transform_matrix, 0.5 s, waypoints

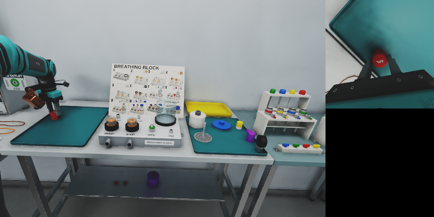R 823 46 39, 0 0 -100, -65 -76 0, 41. Camera -76 -241 436, 86 -29 -41, -30 -95 4
matrix: 0.764 -0.646 0.000 0.823 -0.646 -0.764 -0.003 0.046 0.002 0.002 -1.000 0.039; gripper: 0.041

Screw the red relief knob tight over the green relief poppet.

matrix: 0.752 -0.659 -0.002 0.798 -0.659 -0.752 -0.003 0.009 0.001 0.003 -1.000 0.144; gripper: 0.035
